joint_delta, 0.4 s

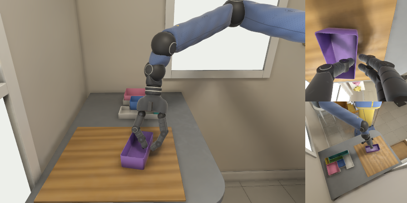R joints 102 26 -109 99 -56 19 -28, 763 40 59, -9 35 -93, -97 -25 1, 11, tips 0 -18 177, 15 16 178, -15 17 178. Torso joints 598. Base. Camera 486 618 506, 38 -83 -40, -91 -42 1

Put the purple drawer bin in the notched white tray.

R499500500500501499500491t500505500i500496501m500494500
